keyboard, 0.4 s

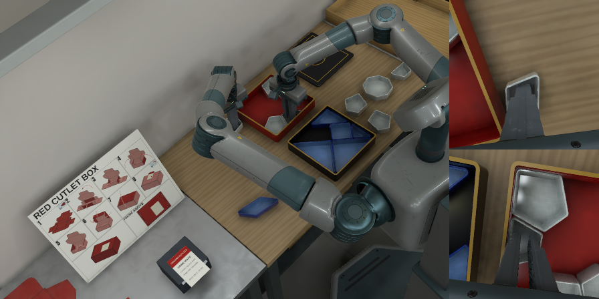R 8 1505 1227, 0 100 1, -72 0 70, 12. L -196 1517 1217, 0 100 0, -79 0 -61, 0. Base. Camera 2419, -12 80 59, 99 15 0

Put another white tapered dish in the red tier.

L> a1 w5 e5 z22
